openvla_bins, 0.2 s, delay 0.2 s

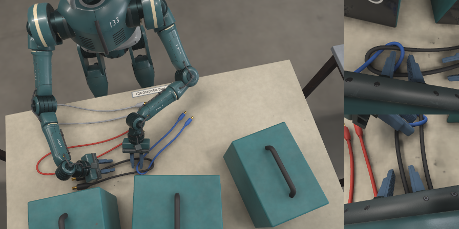R -267 223 1320, 68 4 73, 32 88 -34, 30. L -151 218 1311, -1 91 41, -100 -2 2, 25. Base. Camera 1323, -2 -36 -93

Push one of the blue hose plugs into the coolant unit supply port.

128 128 128 128 128 128 1 128 128 128 128 128 128 0 128 128 128
